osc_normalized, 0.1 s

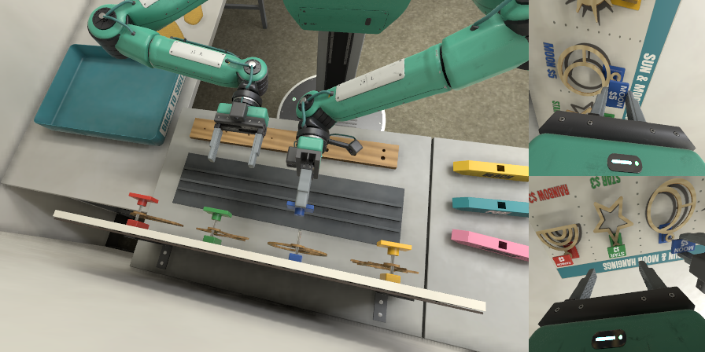R 620 -176 265, 100 0 1, 0 100 0, 80. L 692 -12 265, 100 1 0, 0 1 100, 33. Base. Camera 822 23 837, -29 -20 -94, -21 97 -14

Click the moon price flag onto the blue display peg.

[0.000, 0.000, 0.000, 0.000, 0.000, 0.000, -0.45, 0.042, 0.014, 0.002, 0.000, 0.000, 0.000, 0.59, 0.000, 0.000, 0.000]
